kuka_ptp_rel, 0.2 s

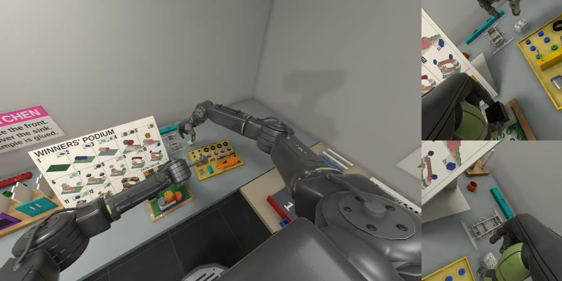R joints 65 34 -68 58 76 -49 -14, 656 -229 887, 0 -1 -100, 85 52 -1, 27, tips 15 17 124, 15 76 125, 6 43 74, -10 41 66, -22 39 59. L joints 61 -2 -91 77 24 -81 87, 490 -106 840, 0 1 -100, -100 -3 0, 14, tips 15 -26 124, 15 -66 125, 7 -45 63, -10 -43 56, -22 -42 51. Torso joints 468. Base. Camera 96 -43 1440, 62 -36 -70, -50 -87 0

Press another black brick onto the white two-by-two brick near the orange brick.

R: GRIP(27.1)
L: PTP_REL {A1 0.01, A2 -0.04, A3 0.02, A4 -0.12, A5 0.01, A6 0.06, A7 -0.06}
L: GRIP(0.1)
